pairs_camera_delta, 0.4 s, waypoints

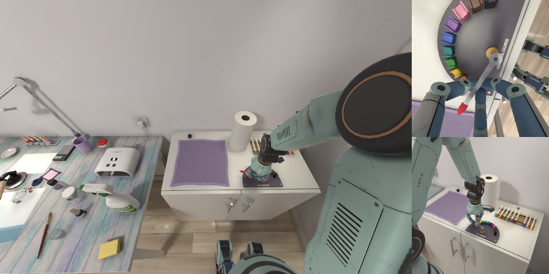R 242 190 679, 0 64 76, -30 73 -62, 9, tips 0 -15 147, 9 6 146, -9 6 146. Base. Camera 697, 0 -65 -76

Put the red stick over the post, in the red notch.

position x=+0 y=+1 z=+2 rotation rx=+0.0 ry=+0.4 rz=+0.5 grip=-9 thumb thumb_x=+0 thumb_y=+4 thumb_z=-2 index index_x=-3 index_y=-2 index_z=-1 middle middle_x=+1 middle_y=-3 middle_z=-1 | base forward=+0 left=+0 turn_left=+0.0
